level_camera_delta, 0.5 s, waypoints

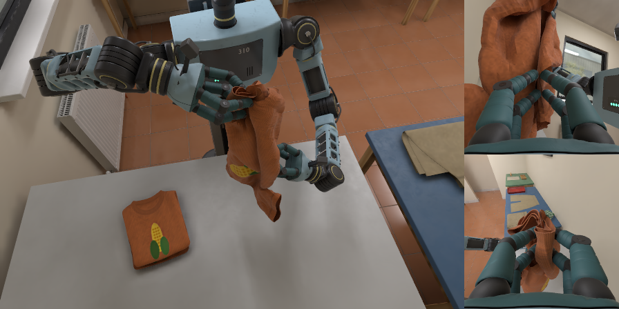R -6 378 349, 93 35 -13, -13 -2 -99, 2, tips 16 -6 131, 19 12 132, -19 9 132, -19 -8 131. L 53 610 377, -82 -57 3, 14 -16 98, 1, tips 19 5 132, 19 -12 132, -19 -8 133, -19 8 133. Base. Camera 1753, -5 84 53, 100 6 0

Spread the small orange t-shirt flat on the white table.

R500500500500500500498t502529481i500459469m500460468r500538470 L500500500500500500499t500470479i500542469m500541467r500459467 B500500500
